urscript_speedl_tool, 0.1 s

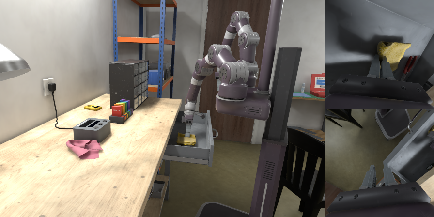R 426 279 1570, 6 100 -8, -77 0 -64, 24. L 177 533 1310, -8 89 -45, -14 -46 -88, 9. Base. Camera 562, 1 27 96, 100 -4 0

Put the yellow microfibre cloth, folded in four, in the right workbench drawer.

speedl(in_tool([0.000, 0.000, 0.000, 0.00, 0.00, 0.00]), a=5) # right
rq_move(189) # right
speedl(in_tool([-0.002, 0.003, -0.002, 0.00, 0.00, 0.00]), a=5) # left
rq_move(190) # left
set_base([0.000, 0.000, 0.00])
